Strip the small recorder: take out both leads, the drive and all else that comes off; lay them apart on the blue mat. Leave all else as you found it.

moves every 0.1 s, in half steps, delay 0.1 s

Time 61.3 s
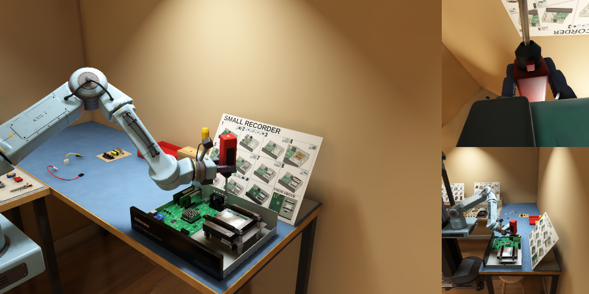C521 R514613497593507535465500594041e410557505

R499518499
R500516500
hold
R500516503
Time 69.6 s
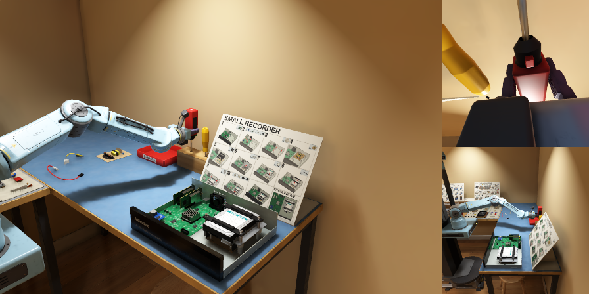C521 R478624612563506578422499563041e384588531

R500530497
R500522497
R501510499
R501510499497500500500
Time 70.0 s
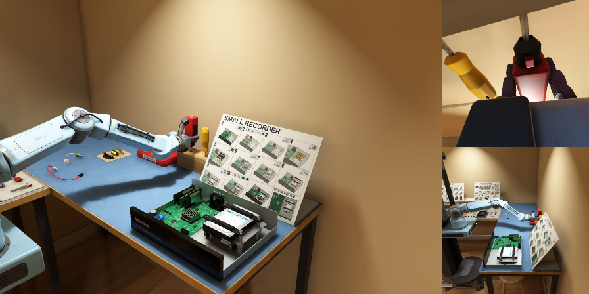C521 R478631612562506578422499563041e385593531

hold
hold
hold
R501500501500500500500
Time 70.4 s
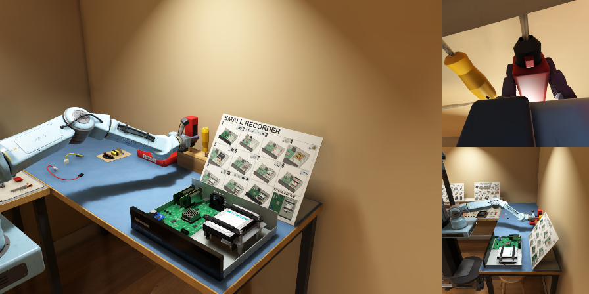C521 R478631612562506578422500562041e385593531

hold
R500500500
hold
hold
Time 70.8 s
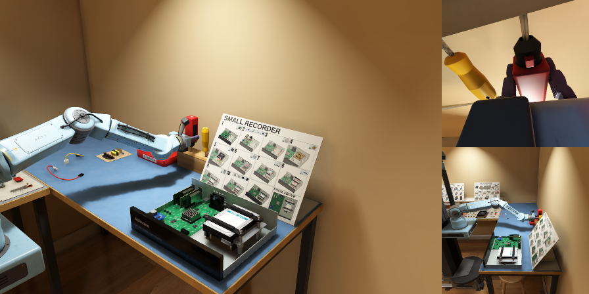C521 R478631612562506578422499562041e385593531

hold
hold
hold
R500500500500500500517
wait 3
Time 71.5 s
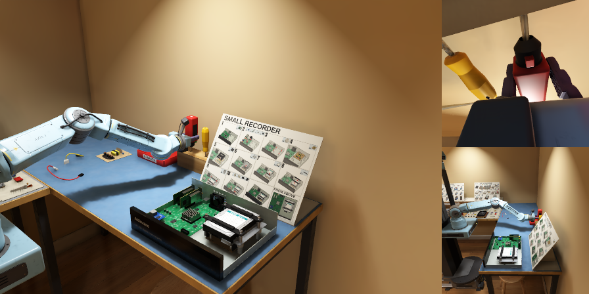C521 R478631612562506578422500562057e385593531

hold
hold
R497504483497500500500
R491506465
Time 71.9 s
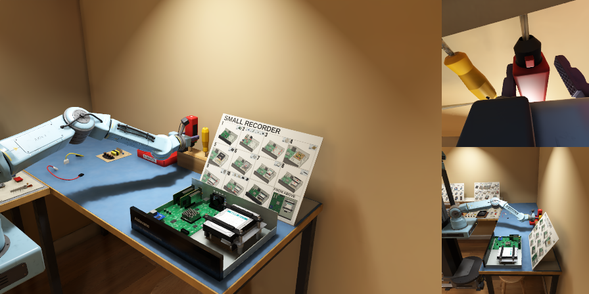C521 R478631611562507578422500563058e384592532

R472498449
R456490440500500500460
R447474437500500500460
R448462436500500500460
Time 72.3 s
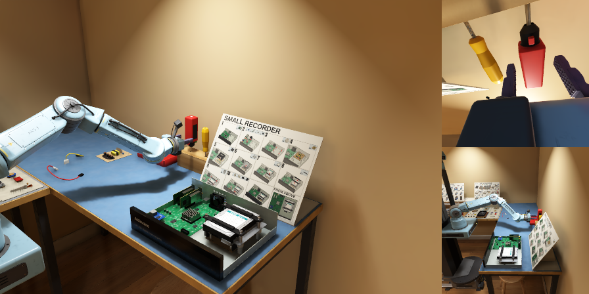C521 R470629598562507578422501562049e375580533

R450454437500500500467
R454456441
R464466457e472444485
R475478471
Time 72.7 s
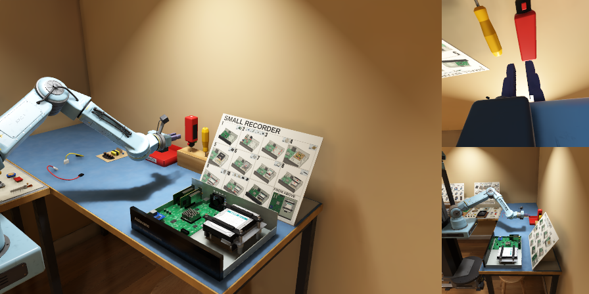C521 R461620587562507578422501562016e367569531

R489488486
hold
hold
hold
hold
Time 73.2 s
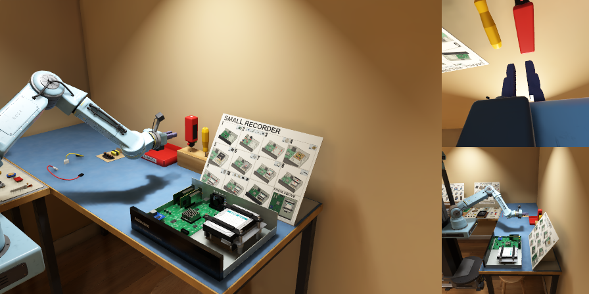C521 R459618584562507578422501562016e365564529

R501500499501502501500
R507500496501504504500
R514502492503506509500
R523502486507510513500
R531504481510514516500e511500497
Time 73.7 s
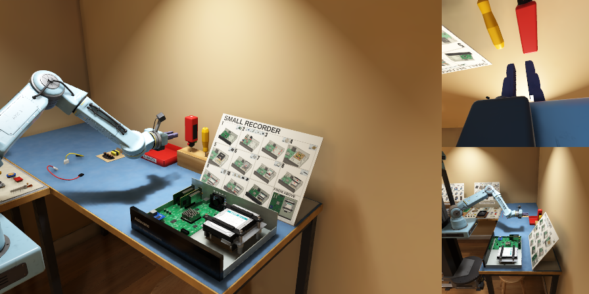C521 R461618583565508576424496565016e367563529

R537504475511516520500e514500497
R543506469514518526500e518498496
R549506464517522529500e521496493
R553510457519528531500e524496493
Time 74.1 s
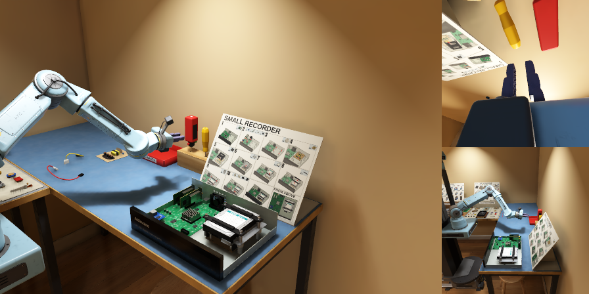C521 R468619578571512569433480572016e369563528

R556510451524530533500e526494492
R557510447526534536500e530494490
R562514440529538539500e531494489
R559516434533540540500e533494488
